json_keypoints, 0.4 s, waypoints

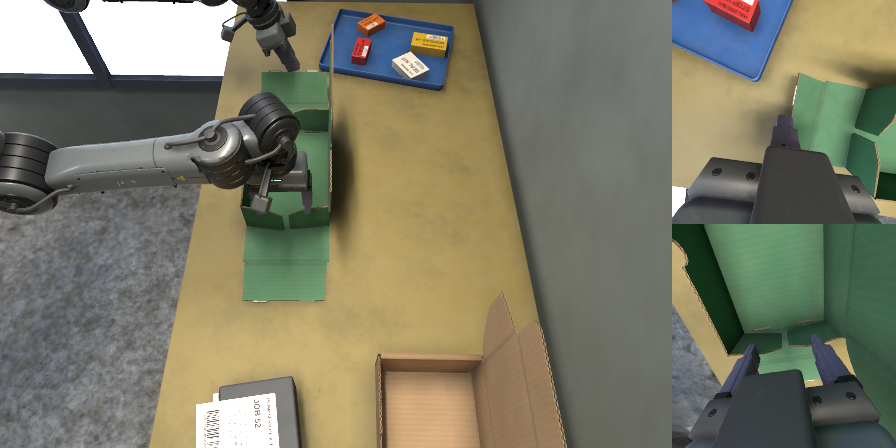R 487 -132 82, 1 -1 -100, 100 4 1, 75. L 475 254 65, 34 2 -94, 3 -100 -1, 0. Base. Camera 590 -599 800, -1 51 -86, 100 2 0
{"right": {"points": [486.4, -131.6, 202.2, 439.8, -134.1, 81.9, 534.8, -130.8, 82.6]}, "left": {"points": [433.8, 252.3, 178.1, 475.3, 244.3, 65.3, 474.8, 264.3, 65.5]}, "base": [0.0, 0.0, 0.000]}

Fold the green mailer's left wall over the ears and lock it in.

{"right": {"points": [482.1, -132.1, 189.9, 433.8, -134.1, 70.0, 529.8, -130.7, 69.8]}, "left": {"points": [431.2, 281.7, 154.0, 472.7, 271.9, 41.4, 472.2, 293.2, 41.3]}}
